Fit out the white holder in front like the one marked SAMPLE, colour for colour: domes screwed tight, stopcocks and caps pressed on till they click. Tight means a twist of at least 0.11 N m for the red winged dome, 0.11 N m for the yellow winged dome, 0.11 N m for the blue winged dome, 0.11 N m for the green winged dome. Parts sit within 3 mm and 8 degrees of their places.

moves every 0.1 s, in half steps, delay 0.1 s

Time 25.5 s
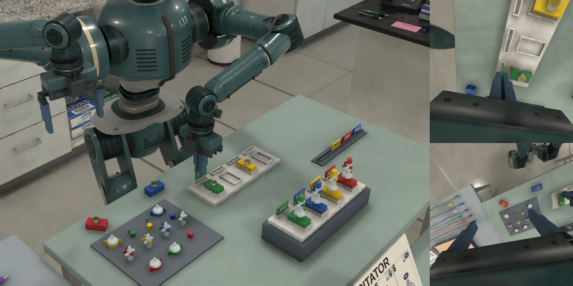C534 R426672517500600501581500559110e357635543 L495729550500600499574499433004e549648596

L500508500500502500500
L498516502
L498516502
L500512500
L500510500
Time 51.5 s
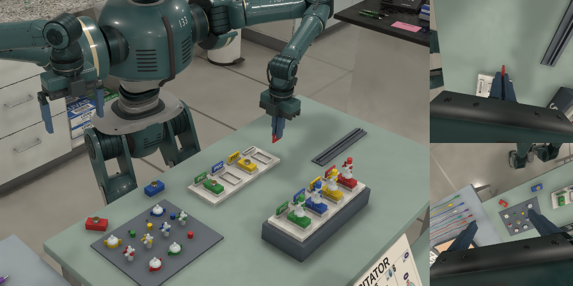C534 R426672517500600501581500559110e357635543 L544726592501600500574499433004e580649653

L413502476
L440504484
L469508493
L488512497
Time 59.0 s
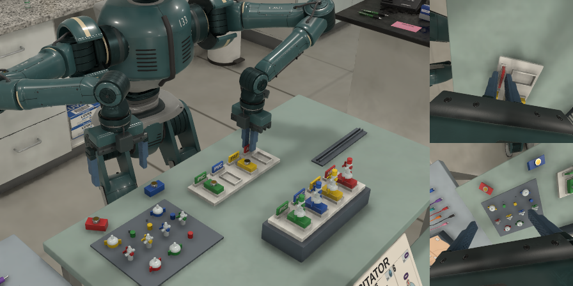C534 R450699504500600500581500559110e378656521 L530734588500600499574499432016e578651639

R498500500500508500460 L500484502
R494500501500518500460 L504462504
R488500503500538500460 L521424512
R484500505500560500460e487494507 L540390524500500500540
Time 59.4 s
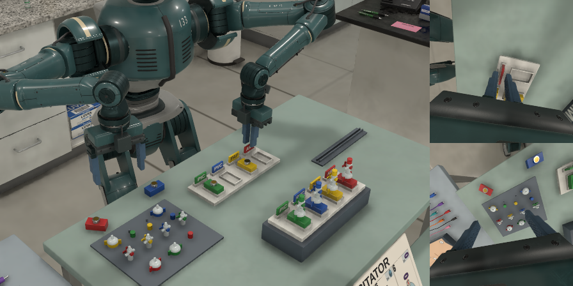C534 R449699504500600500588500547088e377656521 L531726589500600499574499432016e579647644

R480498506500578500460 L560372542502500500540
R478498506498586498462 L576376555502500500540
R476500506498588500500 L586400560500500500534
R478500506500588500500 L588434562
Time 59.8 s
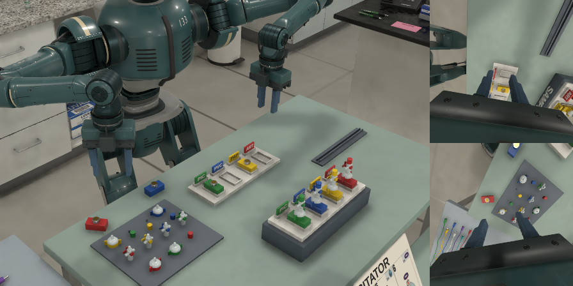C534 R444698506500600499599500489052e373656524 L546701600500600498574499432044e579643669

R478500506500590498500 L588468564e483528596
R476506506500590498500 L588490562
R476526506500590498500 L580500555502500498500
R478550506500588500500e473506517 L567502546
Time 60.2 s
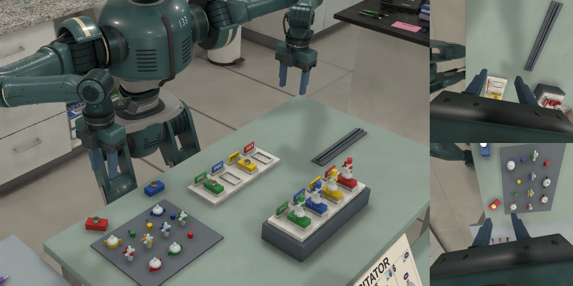C534 R440701507500600500572500430041e369657526 L564696612499600498574499432060e575651687

R478574504500588500500 L545502532
R478584504498588498500 L526500518
R478588506500584498500
R480582504500576498500
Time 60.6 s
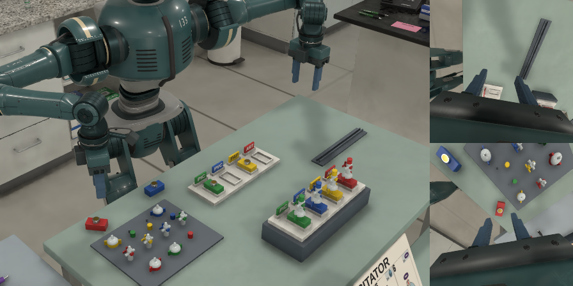C534 R435717509500600500516500401041e364660530 L570696617500600499573499432060e574654692

R486570503500556500500 L500502500
R492556503498534500500
R496542500498516500500
R498528500
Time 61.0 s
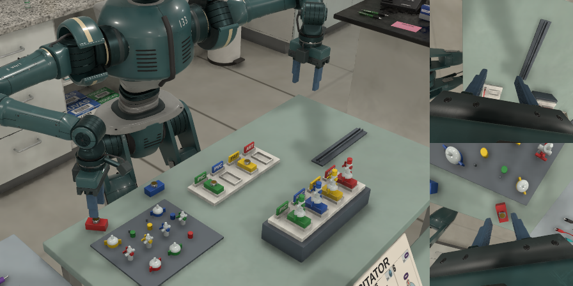C534 R433729509499600500487500401041e363663531 L570697617500600499574499432060e574654692

R500514500
R502506500
hold
R500502500
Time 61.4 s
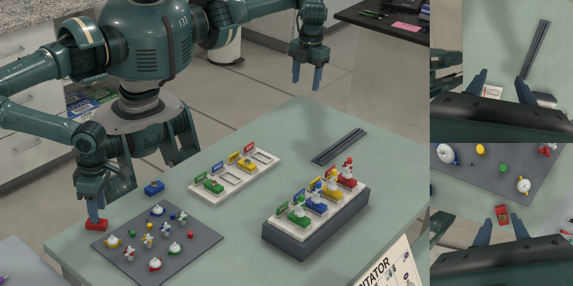C534 R433732509499600500486499401041e363663530 L570697617500600499574499432060e574654692

hold
hold
R496506498502500498500
R494516499
R492528501
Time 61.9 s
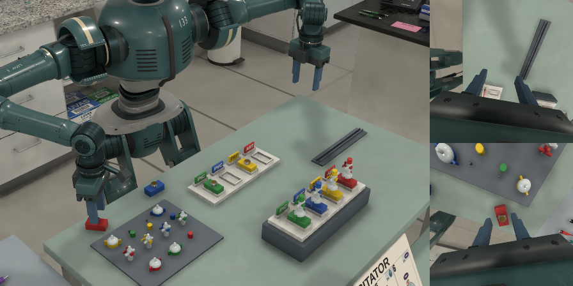C534 R432734509500600500486500401041e362664531 L570697617500600499574499432060e574654692

R494536501500498500487
R498528500
R500516498
R500506500
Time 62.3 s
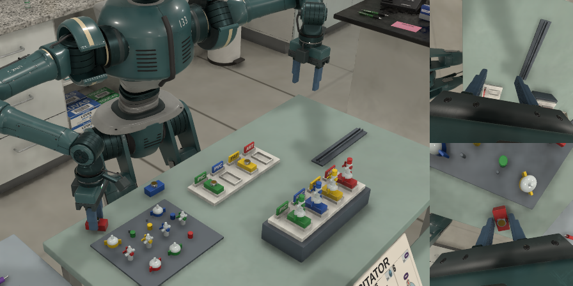C534 R431739509500600500487500401028e363665531 L570697617500600499574499432060e574654692

hold
hold
R500500500500500500495
hold
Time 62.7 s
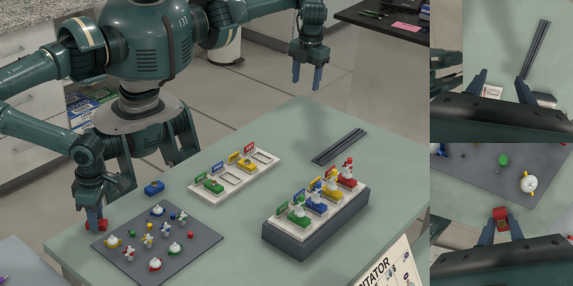C534 R431740509500600500487500401028e363665531 L570697617500600499574499432060e574654692

hold
hold
R504484502500502500490
R513464509500502500490
R539444526500506500490
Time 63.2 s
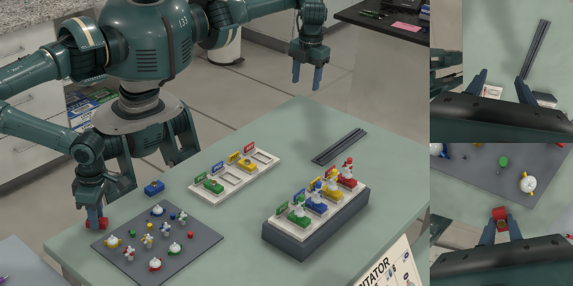C534 R432736510500600501486501401025e363664530 L570697617500600499574499432060e574654692

R566438544500510500500e539484470 Le500500500
R590458560500516500500e566488456 L502500500
R603482571500518500500e591492445
R610498576500518498500
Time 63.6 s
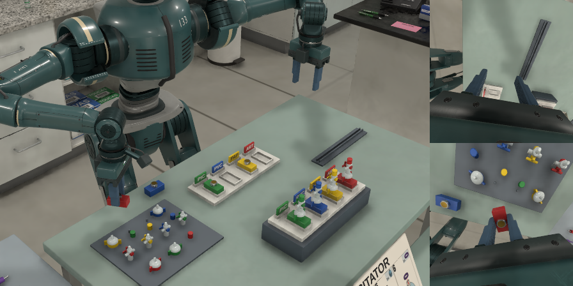C534 R450727521500600500476500403025e376662522 L570697617500600499574499432060e574654692

R612500576500518498500
R610500576500518498500
R609500574500518498500e636500477
R609500574500518498500
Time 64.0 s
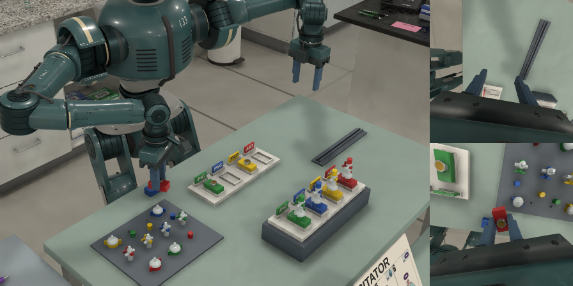C534 R474727537500600500464500407025e403663514 L570697617500600499574499432060e574654692

R612500576502520498500
R610500576502520498500
R610498576500518498500
R610500576500518498500
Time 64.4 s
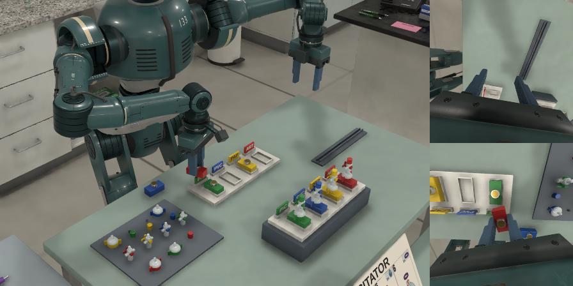C534 R494727551500600500453500412025e426664514 L570697617500600499574499432060e574654692

R610500576500518498500
R609500574502518498500
R609498574502518498500
R607500572500518498500
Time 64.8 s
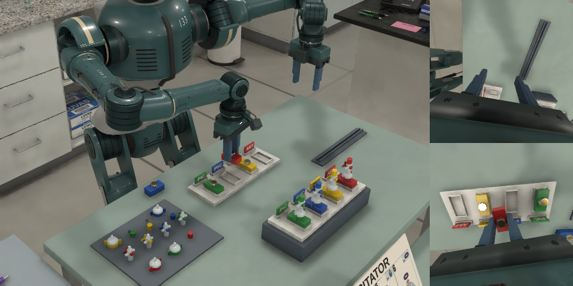C534 R521727568500600501440500420025e458666529 L570697617500600499574499432060e574654692

R601500569500516498500
R580502555500514498500
R556506535500510498500
R530512515
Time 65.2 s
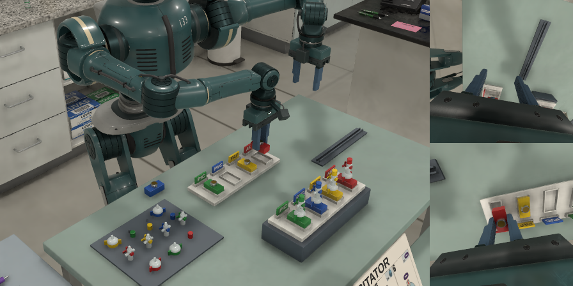C534 R538728580500600500432500426025e473667544 L570697617500600499574499432060e574654692

R513516505
R502516500500500500500
R500512498
R500506498
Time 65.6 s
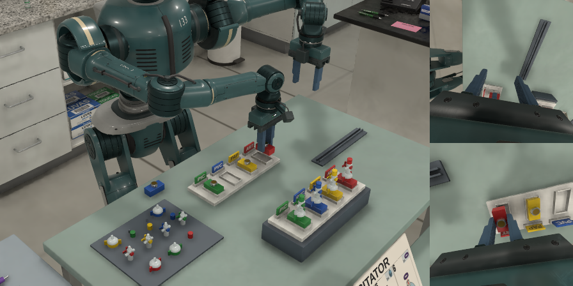C534 R539731581500600500432500427025e474669545 L570697617500600499574499432060e574654692

hold
hold
R498506498
R494510497
R492510497
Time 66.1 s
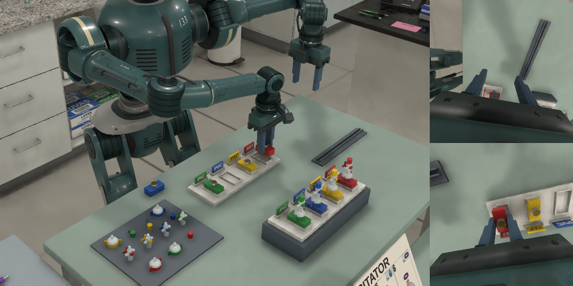C534 R539732581500600500432500427025e474669545 L570697617500600499574499432060e574654692

R494508497502502502500
R496510496
R498512498500500500500
R500510500
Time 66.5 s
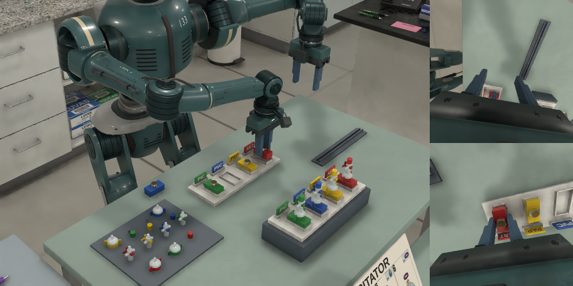C534 R538734580500600501431500427025e473671544 L570697617500600499574499432060e574654692

R500508500
R500508500
hold
hold
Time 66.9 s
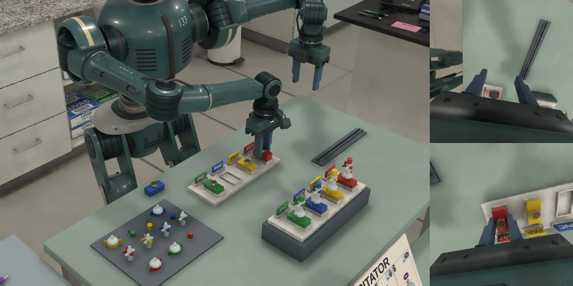C534 R538735580500600500432500427025e473671544 L570697617500600499574499432060e574654692

R500506500
R500504500
R498502502
R496504504
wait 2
R500504500
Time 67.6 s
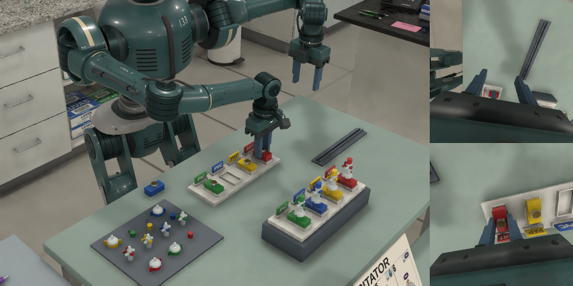C534 R538735580500600500432500427025e473671544 L570697617500600499574499432060e574654692

R502506500
hold
hold
hold
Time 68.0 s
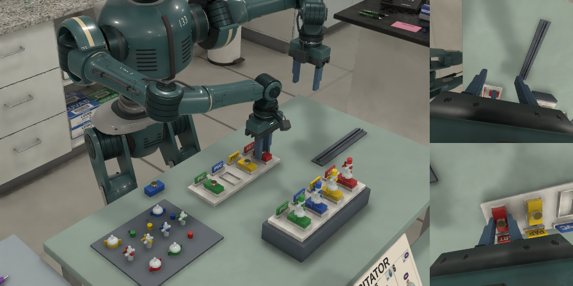C534 R538736580500600500432500427025e473671544 L570697617500600499574499432060e574654692

R500504500
R500508500500500500515
R500506500500500500511
hold
hold
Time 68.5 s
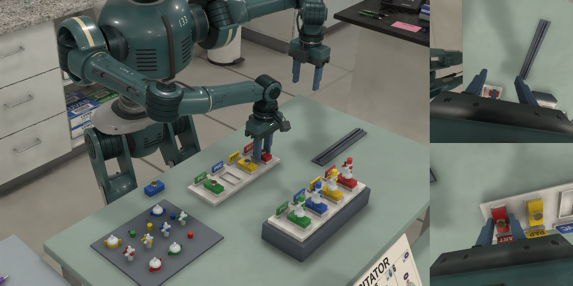C534 R538737580500600500432500427036e473672544 L570697617500600499574499432060e574654692

hold
hold
R500486500
R498470498500498500506
R489462493500494500500
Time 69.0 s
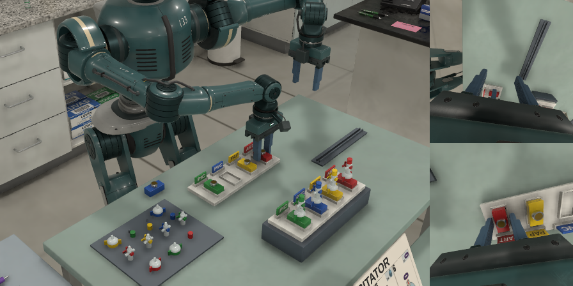C534 R538735580500600500432500427037e473670544 L570697617500600499574499432060e574654692

R475464486500486500500
R447476473500468500500
R418492460500450500500
R399500447500440500500
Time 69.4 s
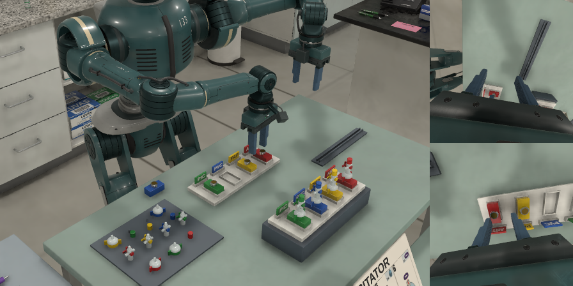C534 R530729576500600500445501416042e465667534 L570697617500600499574499432060e574654692

R390502444500434502500
R388502444500432502500
R388502444500432502500
R386500443498432502500
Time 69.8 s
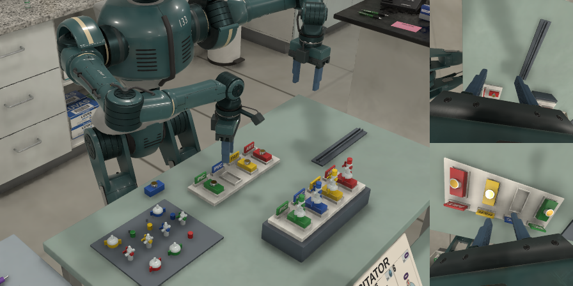C534 R506729565501600501490501401042e443666520 L570697617500600499574499432060e574654692

R386502443498432502500e382484459
R386502445500432502500e375486470
R388502444500434502500e370486480
R395502448498438502500
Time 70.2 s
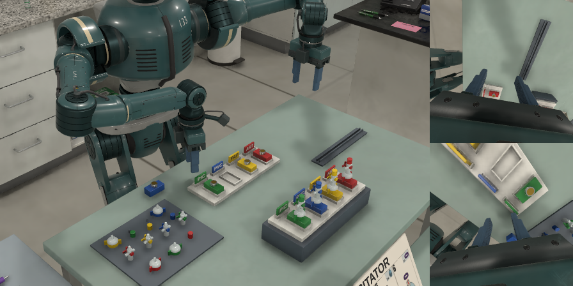C534 R482729554501600501538501408042e416663513 L570697617500600499574499432060e574654692

R403506453498442504500
R431508466500458504500
R458512478500474502500
R481512490
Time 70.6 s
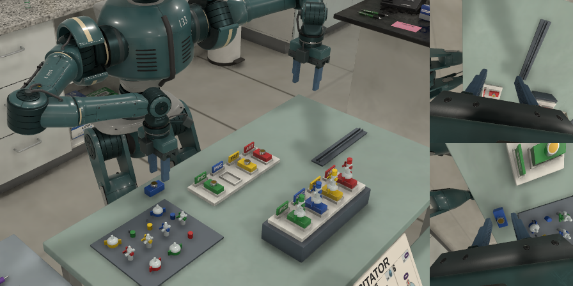C534 R465730546500600501568501427042e397662514 L570697617500600499574499432060e574654692

R494510497
R500508500
hold
hold
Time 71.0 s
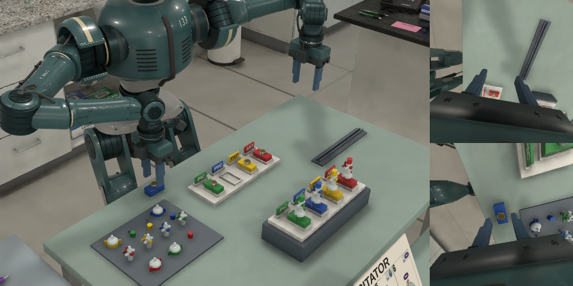C534 R463732545500600501571500429042e396663515 L570697617500600499574499432060e574654692

hold
R500506500500498500500
R500516502
R500528502
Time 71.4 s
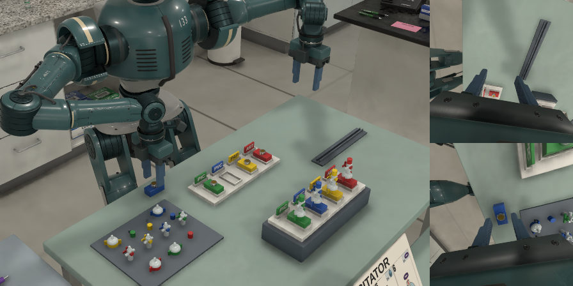C534 R463734545500600501571501430042e397664515 L570697617500600499574499432060e574654692

R500534502500500500486
R500526502
R500514500
R500506500
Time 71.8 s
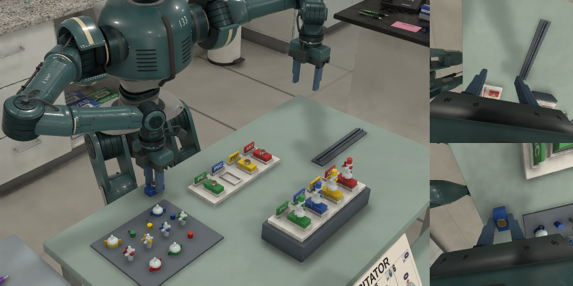C534 R463739545500600501571501430028e398667515 L570697617500600499574499432060e574654692

hold
hold
R500500500500500500496
hold
hold
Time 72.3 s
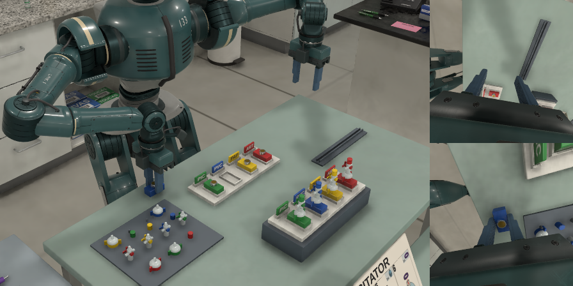C534 R463739546500600501571501430025e398667515 L570697617500600499574499432060e574654692

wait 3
R504484500500504500490
R510466501500510500490
R533446507500528498490
R555440513500548498500e560472492
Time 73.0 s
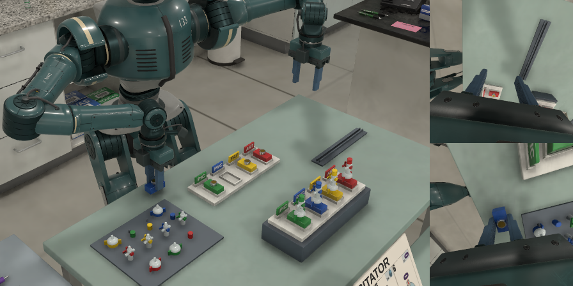C534 R465735546500600501567501426025e400664514 L570697617500600499574499432060e574654692

R576458515500564500500e586478494
R588482518500574500500
R592498519500580498500
R594500519500580498500
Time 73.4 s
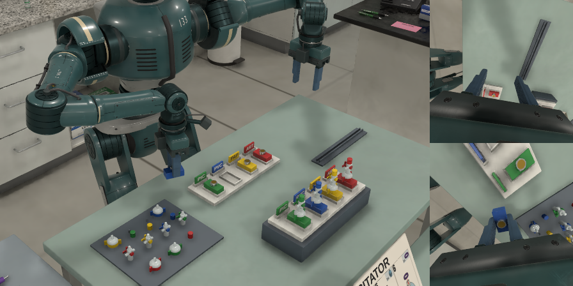C534 R482727549499600500524500403025e420662514 L570697617500600499574499432060e574654692

R594500519500580498500
R594498519500580498500
R590498520500578496500
R584500518500574496500
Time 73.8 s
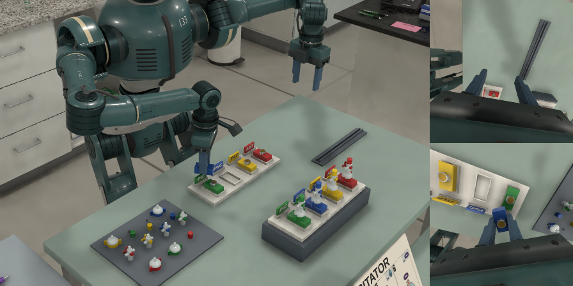C534 R499727552499600500473500404025e434664517 L570697617500600499574499432060e574654692

R566504514500560498500e557498525
R547508510500542498500e538500518
R524512504500522498500
R508518501
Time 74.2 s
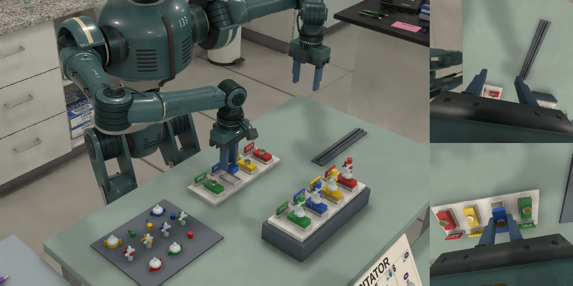C534 R514729555500600500433500426025e448665522 L570697617500600499574499432060e574654692

R500518500
R500512500500500500500
R500506500
R500504500
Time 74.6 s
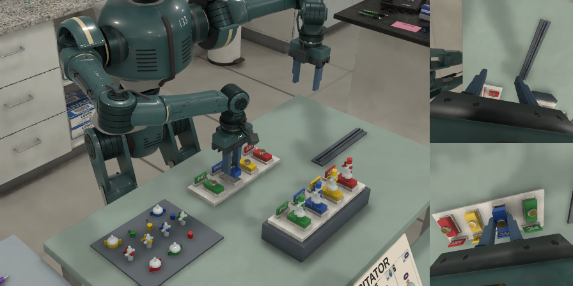C534 R515732555500600500432500427025e448667523 L570697617500600499574499432060e574654692

hold
hold
hold
R500506500
R498510502
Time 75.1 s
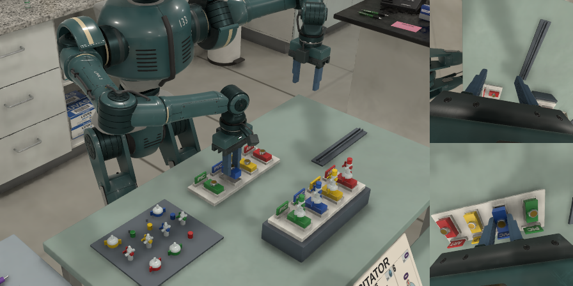C534 R515732555500600500432500427025e448667523 L570697617500600499574499432060e574654692

R498512502502500500500
R500512500
R500512498
R500510500
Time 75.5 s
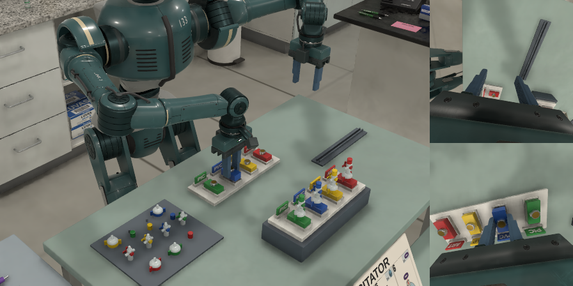C534 R515735555500600501432501427025e448669523 L570697617500600499574499432060e574654692

hold
hold
hold
R500504500
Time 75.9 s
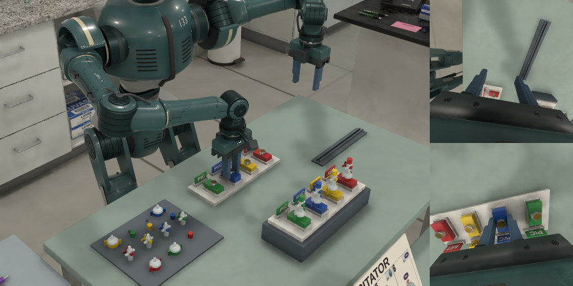C534 R515736555500600501432501427025e448669523 L570697617500600499574499432060e574654692

R500508500500500502515
R500508500500500502511
R500502500500500500500
hold
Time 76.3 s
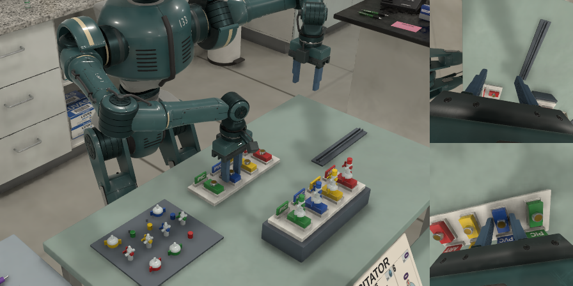C534 R515737555500600501432500427036e449670523 L570697617500600499574499432060e574654692

hold
hold
R500486500
R498470498500500500506
R493458485500494500500
